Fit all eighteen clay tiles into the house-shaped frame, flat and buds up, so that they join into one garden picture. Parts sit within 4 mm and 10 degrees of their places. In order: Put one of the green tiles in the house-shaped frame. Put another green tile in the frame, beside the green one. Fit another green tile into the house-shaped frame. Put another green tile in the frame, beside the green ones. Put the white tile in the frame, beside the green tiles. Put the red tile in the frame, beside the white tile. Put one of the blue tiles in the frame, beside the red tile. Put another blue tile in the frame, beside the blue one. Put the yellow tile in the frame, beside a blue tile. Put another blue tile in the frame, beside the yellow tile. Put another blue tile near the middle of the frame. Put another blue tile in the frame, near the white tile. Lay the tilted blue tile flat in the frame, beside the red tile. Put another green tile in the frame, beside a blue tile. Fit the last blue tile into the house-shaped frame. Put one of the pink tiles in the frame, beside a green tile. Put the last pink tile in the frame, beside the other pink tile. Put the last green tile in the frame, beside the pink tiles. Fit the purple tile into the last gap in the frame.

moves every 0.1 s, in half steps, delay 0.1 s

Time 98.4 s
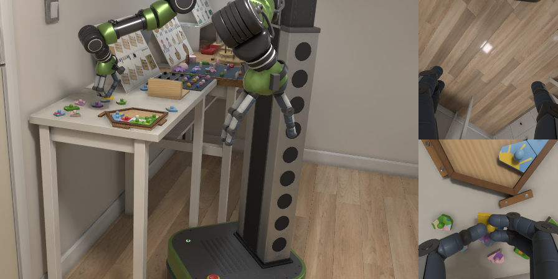C520 R415633698502600506444506417002t500490629i512509630m488509630e475543715 L530587490500600500592500539126t500575645i512426647m488426647e532527568

R543528445498542499500
R527530467498526499500
R515528484498514499500
hold
R502508501
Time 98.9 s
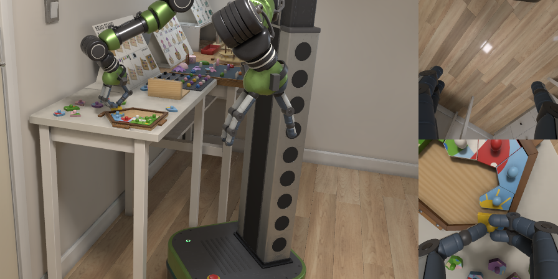C520 R424639687505600505423507436002t500490629i512509630m488509630e472541711 L530587490500600500592500539126t500575645i512426647m488426647e532527568

hold
hold
hold
hold
R502502501
R502504501500502500500
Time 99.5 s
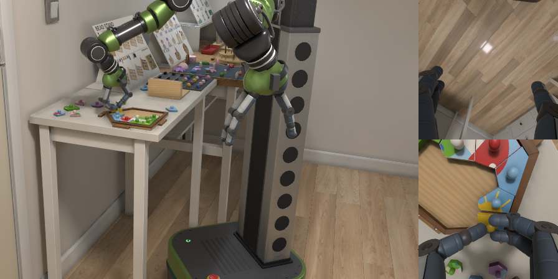C520 R424640687505600504423507437002t500490629i512509630m488509630e471541711 L530587490500600500592500539126t500575645i512426647m488426647e532527568

R502508501
R500508503
R499508502
R497506500
R497504500500498500500
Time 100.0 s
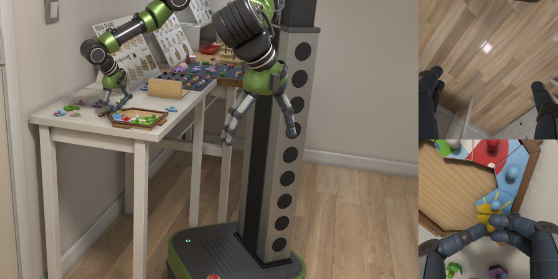C520 R424642687505600505422507438002t500490629i512509630m488509630e470540710 L530587490500600500592500539126t500575645i512426647m488426647e532527568

R497504500
R499504502
R500504500
hold
hold
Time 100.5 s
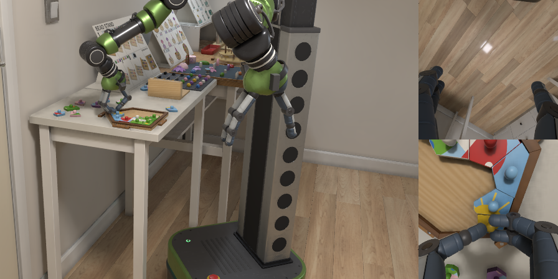C520 R423643686505600505423507437002t500490629i512509630m488509630e468539709 L530587490500600500592500539126t500575645i512426647m488426647e532527568

hold
hold
Ri500499500
Rt500499500i500501500m500501500
Rt500497500i500502500m500502500
Ri500503500m500503500
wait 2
R500496503m500502500
R500492503i500502500
R502482504
R508474506498498503500i500501500
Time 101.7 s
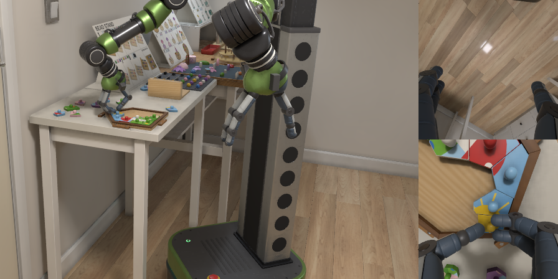C520 R423643686505600505423507437008t500487629i512512630m488512630e468539709 L530587490500600500592500539126t500575645i512426647m488426647e532527568

R528466516494496511500i500500501m500500501
R556464532491490516500t500499501
R593468552490486520500
R621474568490480520500
R642484578492476517500
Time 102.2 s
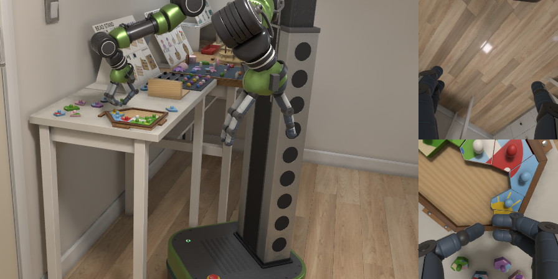C520 R430636690498600501426499433010t500486629i512513631m488513631e487546719 L530587490500600500592500539126t500575645i512426647m488426647e532527568

R645494580497476510500
R640504579503476500500
R631514572507478490500
R609520561509480484500
R586526549510484483500
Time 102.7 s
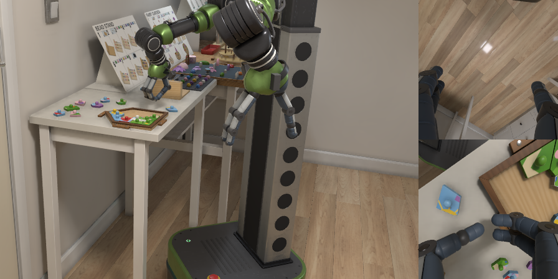C520 R460635706492600498438494422010t500486630i512513631m488513631e518546740 L531586490500600500592500539126t500575645i512426647m488426647e532526568

R555526533509490484500
R534524521506494489500
R516516509503498492500
hold
hold
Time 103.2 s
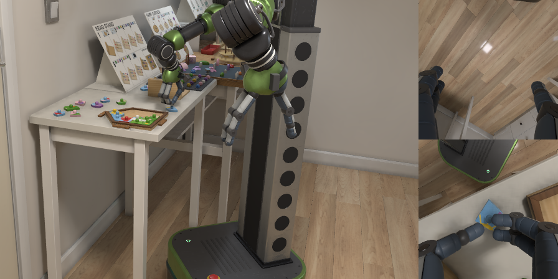C520 R472640713502600504444504417010t500486630i512513631m488513631e521545744 L530587490500600500592500539126t500575645i512426647m488426647e532526568

hold
R500506503
R500514503
R502520504
R502520504
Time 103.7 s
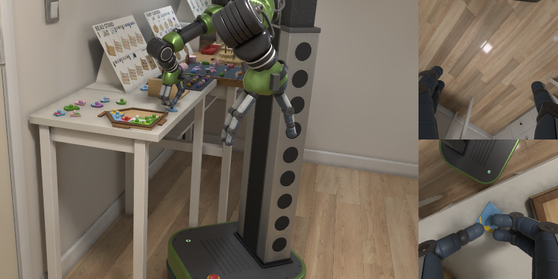C520 R472642713503600504444505417010t500486630i512513631m488513631e520545743 L530587490500600500592500539126t500575645i512426647m488426647e532526568

R500516503
R502512501
hold
hold
R500502503
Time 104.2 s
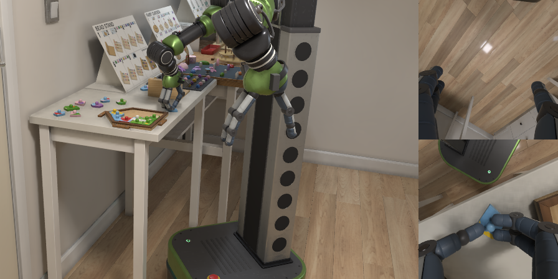C520 R472645713503600504444505417010t500486629i512513631m488513631e519546742 L530587490500600500592500539126t500575645i512426647m488426647e532526568

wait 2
Rt500504500i500496500m500496500
Rt500505500i500495500m500495500
Rt500505500i500495500m500495500
Ri500495500m500495500
Rt500501499i500499499m500499499
Rt500502499i500499499m500499499
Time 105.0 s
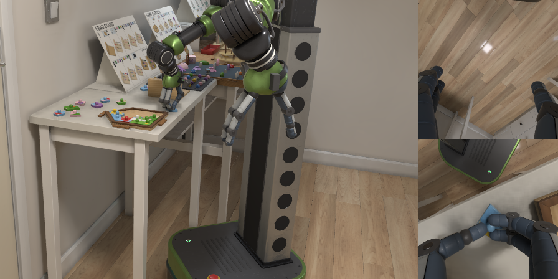C520 R472645713503600504444505417001t500490629i512509631m488509631e519546742 L530587490500600500592500539126t500575645i512426647m488426647e532526568

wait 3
R502498501
R502492501
R500486503
R500482503
R500484503
hold
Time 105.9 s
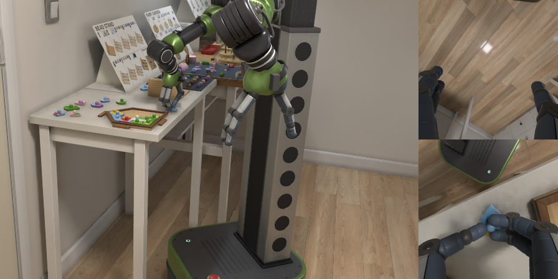C520 R472643713503600504444505417001t500490629i512509631m488509631e520545742 L530587490500600500592500539126t500575645i512426647m488426647e532526568

hold
hold
hold
R500490503
R497478500500498500500
R488470496500484500500
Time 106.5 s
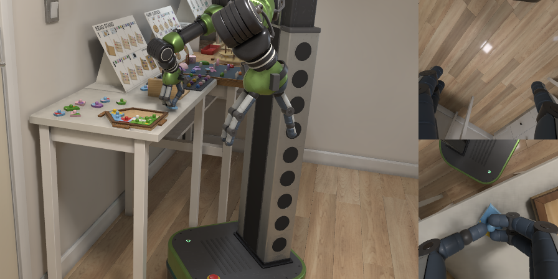C520 R472642713503600504444505417001t500490629i512509631m488509631e520545743 L530587490500600500592500539126t500575645i512426647m488426647e532526568

R476470489500466500500
R457472481500444500500
R443476473500426500500
R435482467502414501500
R431488466502408501500
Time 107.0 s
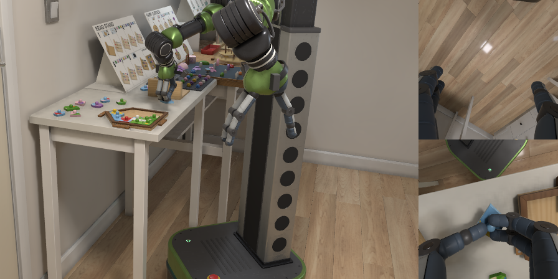C520 R466636710502600505470505405001t500490629i512509631m488509631e518546743 L530587490500600500592500539126t500575645i512426647m488426647e532526568

R429492465502406501500
R428494466502406501500
R428496466500406503500
R429500467500404503500
R431504466500404503500
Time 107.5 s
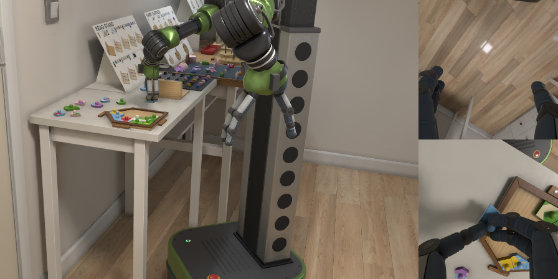C520 R450634702498600506537506407001t500490629i512509631m488509631e513547740 L530587490500600500592500539126t500575645i512426647m488426647e532526568

R431506466500406503500
R432508467500412503500
R437512471499418504500
R448516476498430503500
R460520483498446503500
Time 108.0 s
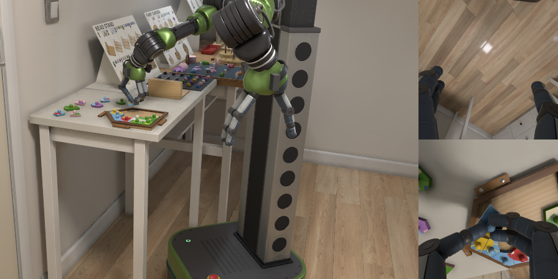C520 R435635694495600504587507451001t500490629i512509631m488509631e512547738 L530587490500600500592500539126t500575645i512426647m488426647e532526568

R476522489499466502500
R488522496499482502500
R497516500
hold
hold
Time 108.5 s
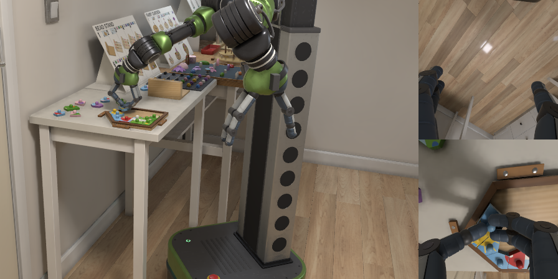C520 R430640692493600502597507475001t500490629i512509631m488509631e511547736 L530587490500600500592500539126t500575645i512426647m488426647e532526568

hold
hold
R502502501
R501504498
R501508498
R500508500
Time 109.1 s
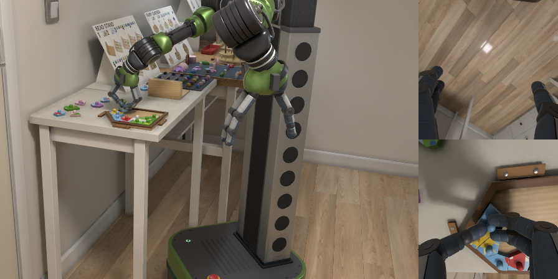C520 R430640691493600502597508475001t500490629i512509631m488509631e511547736 L530587490500600500592500539126t500575645i512426647m488426647e532526568

R499508502
R499506502
R499504502
R498504503
R498504503
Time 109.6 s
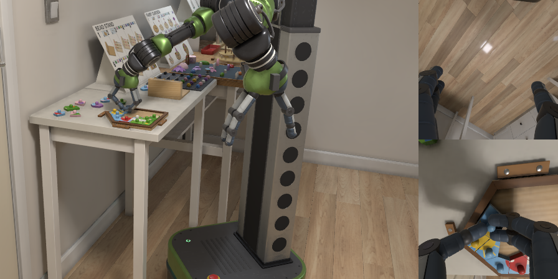C520 R430642691493600502597508475001t500490629i512509631m488509631e510547735 L530587490500600500592500539126t500575645i512426647m488426647e532526568

R499504502
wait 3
Rt500501500
Rt500501500i500500501m500500501
Rt500498500i500502500m500502500
Rt500497500i500503500m500503500
Rt500496500i500504500m500504500
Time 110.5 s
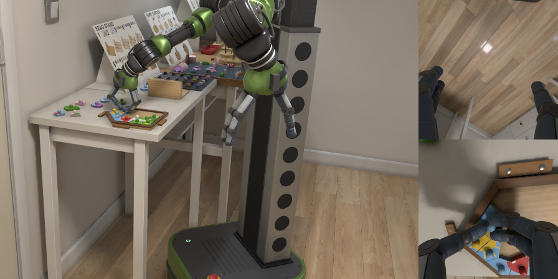C520 R429643691493600502597508475003t500489630i512509631m488509631e509548734 L530587490500600500592500539126t500575645i512426647m488426647e532526568

hold
Ri500503500m500503500
Rt500498500
Ri500502501m500502501
R500496503i500502501m500502501
R500490503
R500478503t500501500
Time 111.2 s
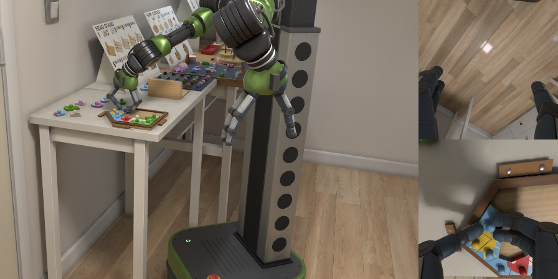C520 R429643691493600502597508475011t500485629i512513631m488513631e509548734 L530587490500600500592500539126t500575645i512426647m488426647e532526568

R490466500i500499500m500499500
R472456497500506500500
R440450490500514500500
R406450482500522500500
R381454476498528499500
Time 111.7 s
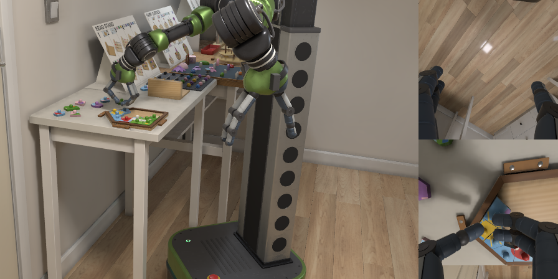C520 R425636690493600502596508472010t500486629i512513631m488513631e509548734 L531586490500600500592500539126t500575645i512426647m488426647e532526568

R366458473498530499500
R359460472498532499500
R357462474500532497500
R362462475501532498500
R371460476500530500500
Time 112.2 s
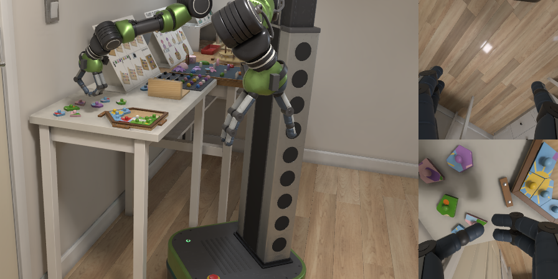C520 R397627684494600502588506452010t500486629i512513631m488513631e486546718 L530587490500600500592500539126t500575645i512426647m488426647e532526568

R388460479500526500500
R409458485500522500500
R436462489500516500500
R462466494
R483476500
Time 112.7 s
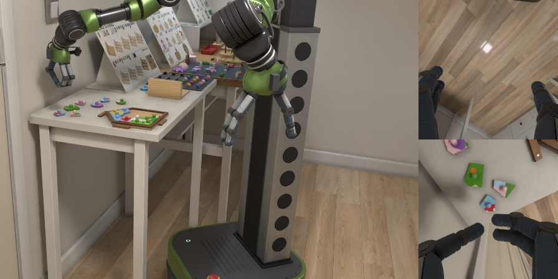C520 R374619680496600503577505437010t500486629i512513631m488513631e462536707 L530587490500600500592500539126t500575645i512426647m488426647e532527568

R496484502500502500500
hold
hold
hold
R500502503
R500510503e498508499 L500508503e497508498
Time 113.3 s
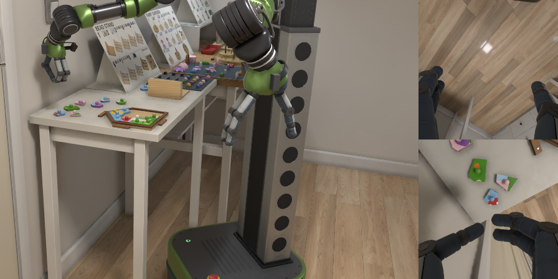C520 R372616680496600504576505435010t500486629i512513631m488513631e460535706 L530587490500600500592500539126t500575645i512426647m488426647e532527568

R500524503e498524499 L500524503e498524499
R502544504e498542499 L502542504e498540499
R502558501e495548496 L500556503e498548496
R502564501e494550495 L500562503e498552496
R502560501e495550496 L500560503e498552496
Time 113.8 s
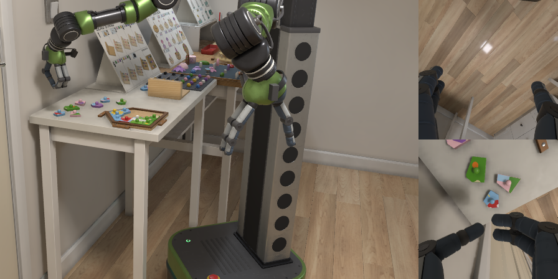C520 R372623680496600504576505435010t500486629i512513631m488513631e459540706 L530593490500600500592500539126t500575645i512426647m488426647e532532568

R500554503e497552498 L500554503e498552499
R500542503e502554501 L502542504e498552499
R502524504e502540501 Le498538499
hold
hold
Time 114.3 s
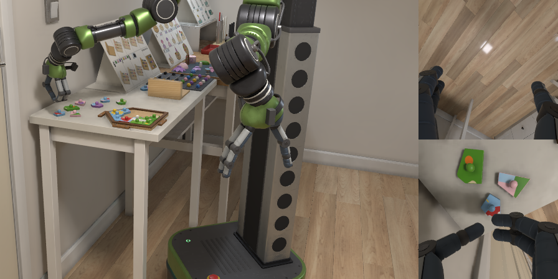C520 R372634680496600504576505435010t500486629i512513631m488513631e460552706 L530604490500600500592500539126t500575645i512426647m488426647e532544568

hold
hold
hold
R504514505
R508528509
R512536511
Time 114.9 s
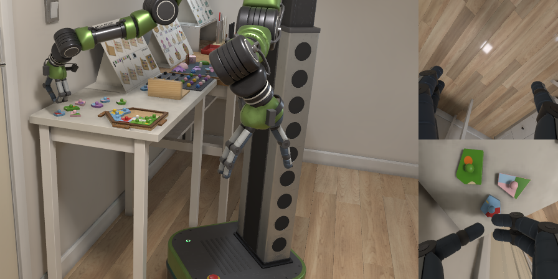C520 R372635680496600504576505435010t500486629i512513631m488513631e460552706 L530604490500600500592500539126t500575645i512426647m488426647e532544568

R513534510
R510522507
hold
hold
hold
